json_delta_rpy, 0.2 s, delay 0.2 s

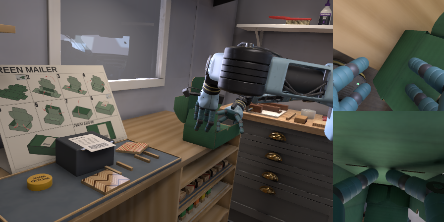R 508 -109 913, 11 80 -59, -99 4 -13, 8, tips 19 -19 131, 19 5 127, -19 89 117, -19 -97 110. L 492 130 986, 28 -25 -93, 54 -76 37, 46, tips 18 31 131, 19 -31 131, -19 -31 131, -19 30 131. Base. Camera 74 956 1226, 56 -80 -22, -81 -59 8

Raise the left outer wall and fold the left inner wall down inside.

{"right": {"grip": 0.19}, "left": {"position": {"x": 8.0, "y": -13.5, "z": -10.5}, "rotation": {"roll": 9.0, "pitch": -5.0, "yaw": -10.4}, "ring": {"ring_x": 0.0, "ring_y": 2.1, "ring_z": -0.4}}}
